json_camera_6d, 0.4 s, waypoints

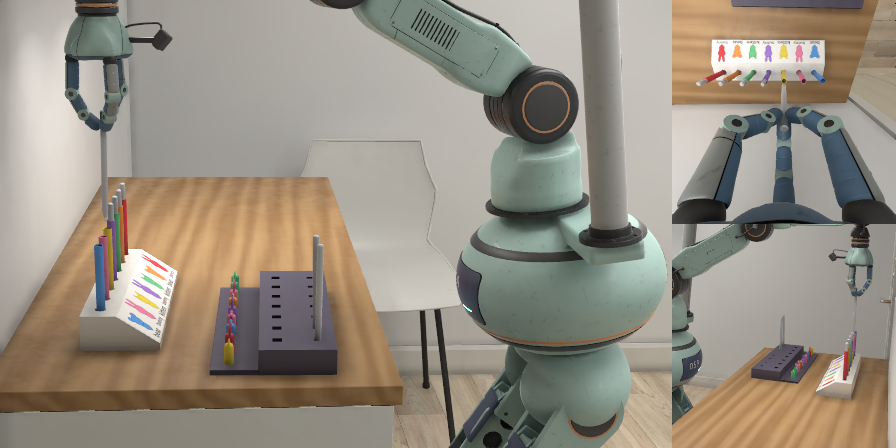R -336 -149 1520, -1 97 25, -43 22 -87, 3, tips 0 -10 146, 9 5 147, -7 4 146. Base. Camera 558, 2 -97 -26
{"arm": {"position": [-0.336, -0.149, 1.520], "rotation": [0.901, 0.118, -0.417, -0.433, 0.223, -0.874], "gripper": 0.003, "thumb": [0.000, -0.010, 0.146], "index": [0.009, 0.005, 0.147], "middle": [-0.007, 0.004, 0.146]}, "base": [0.000, 0.000, 0.000]}

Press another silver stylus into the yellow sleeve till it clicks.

{"arm": {"position": [-0.337, -0.067, 1.542], "rotation": [0.901, 0.112, -0.418, -0.433, 0.227, -0.872], "gripper": 0.000, "thumb": [0.001, 0.003, 0.139], "index": [-0.006, -0.006, 0.137], "middle": [0.005, -0.003, 0.138]}, "base": [0.000, 0.000, 0.000]}
